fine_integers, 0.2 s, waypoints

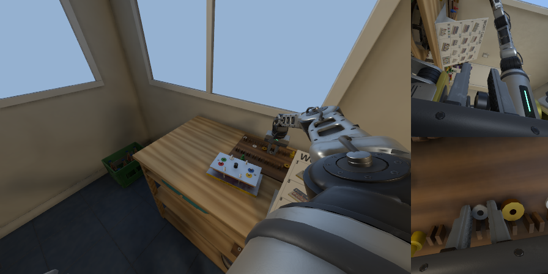R 287 -725 801, 2 -6 -100, 96 29 0, 22. L 302 103 1000, -32 -95 0, -1 0 100, 25. Base. Camera 105 -58 1326, 60 -54 -59, -67 -75 0
28735,-72483,80059,18372,24855,-558,2162,30209,10254,99964,15538,-2583,-2464,2475,0,0,0

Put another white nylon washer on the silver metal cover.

28705,-72442,80960,18367,24857,-550,38,30216,10234,99967,15540,-2582,-2466,2475,5,4,3
